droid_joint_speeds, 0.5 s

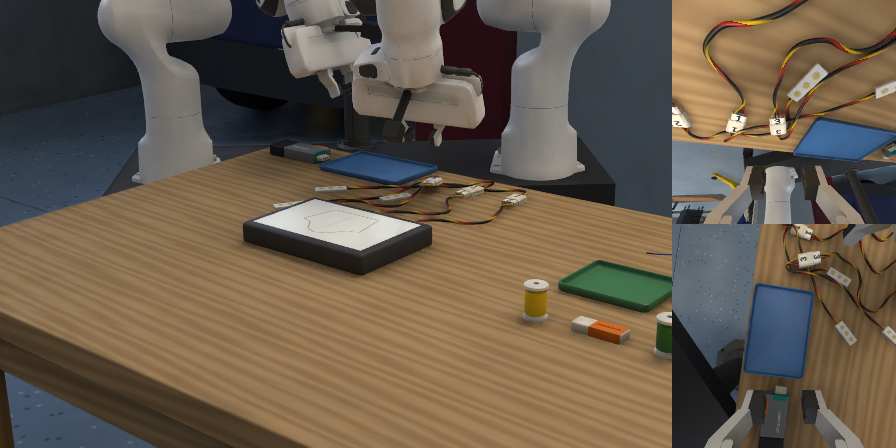R joints 22 -15 29 156 29 13 -32, 378 -20 136, 27 32 -91, 83 -55 5, 30. L joints 29 21 -2 107 4 72 -1, 556 100 96, -31 10 -94, -42 -90 4, 31. Camera 2221 6 520, -95 -2 -32, -1 100 -3

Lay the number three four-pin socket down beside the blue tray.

[0.00, 0.00, 0.00, 0.00, 0.00, 0.00, 0.00, 0.63, -0.02, 0.53, 0.00, -0.53, -0.03, 0.65, 0.06, 0.62]
